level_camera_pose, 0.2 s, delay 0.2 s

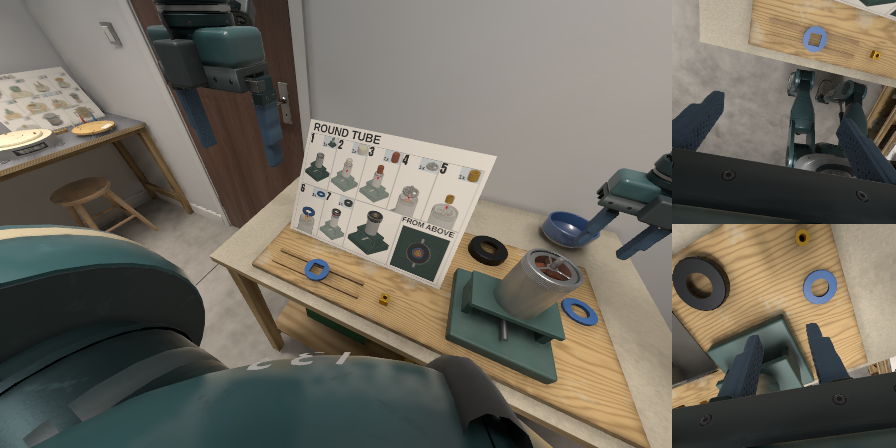R 467 296 256, 0 100 -1, 78 0 -62, 43. L -132 134 291, 0 100 0, 89 0 -45, 110. Base. Camera 1284, 0 69 72, 100 0 0
R617574314500600499578500438043 L467533323500600500589500455110 B500500500

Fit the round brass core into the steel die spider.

R632594320500600499571500429043
